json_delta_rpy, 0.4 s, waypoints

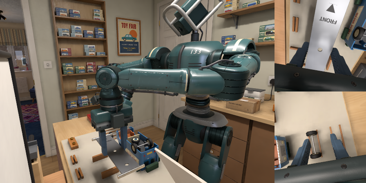R 395 -208 88, 50 -7 -86, -13 -99 0, 46. L 561 66 133, 1 3 -100, -99 13 0, 52. Base. Camera 773 432 390, -63 -75 -21, -76 64 -2

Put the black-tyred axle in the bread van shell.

{"right": {"position": {"x": 3.4, "y": 26.5, "z": -10.8}, "rotation": {"roll": 0.1, "pitch": 0.0, "yaw": 0.1}}, "left": {"position": {"x": -0.5, "y": -0.2, "z": 0.4}, "grip": 0.11}, "base": {"forward": -0.1, "left": -0.2, "turn_left": 0.0}}
